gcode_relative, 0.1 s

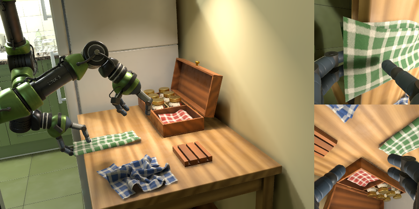R 457 -119 170, 26 34 -90, -78 62 0, 64, tips 0 -41 145, 12 39 146, -12 40 147. L 267 42 9, 59 0 -81, 81 -1 59, 45, tips 0 32 145, 12 -31 147, -12 -31 147. Base. Camera 263 -1073 522, 26 91 -33, 95 -29 -7

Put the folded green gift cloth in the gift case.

T1 G91 G1 X0.0 Y0.0 Z0.0 A0.0 B0.0 C0.0 S64.4
T2 G91 G1 X-0.5 Y-0.2 Z1.7 A0.0 B0.0 C0.0 S41.7
